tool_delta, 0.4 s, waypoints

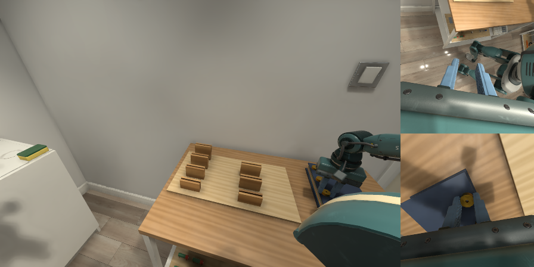R 450 446 365, 1 100 0, -84 1 55, 23. L -359 151 135, 52 83 22, 71 -27 -65, 32. Base. Head -28 30. Camera 1283, 0 50 87, 100 0 0

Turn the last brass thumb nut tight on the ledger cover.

R500500500499500572477 L500500499500500500500 B500500500 E503500
